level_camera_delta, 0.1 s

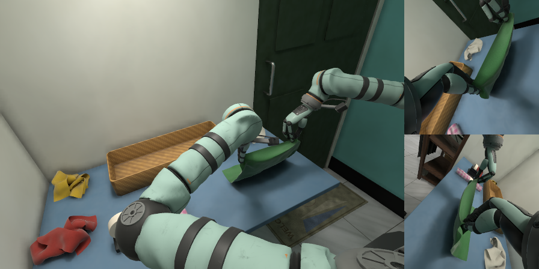R 269 434 584, 0 100 -7, -99 -1 -15, 0, tips 13 33 105, 19 41 105, 4 40 105. L 87 434 501, -1 100 -4, -7 -4 -100, 0, tips 12 -34 106, 18 -43 106, 7 -43 107. Base. Camera 1370, -5 56 83, 100 8 0

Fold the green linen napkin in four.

R508508484497499498500t502522490i497485493m499494496 L507508484496502500500t503474489i498517492m497511494 B500500500
